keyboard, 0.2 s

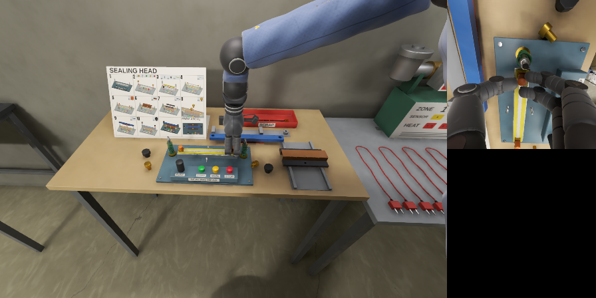R 33 525 546, 0 100 0, -5 0 -100, 5, tips 0 -18 159, 15 15 160, -15 6 157. Base. Head -4 43. Camera 572, 0 69 72, 100 0 0

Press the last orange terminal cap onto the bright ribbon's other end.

> z8 thumb 0 -3 0 index 0 4 0 middle 0 5 0
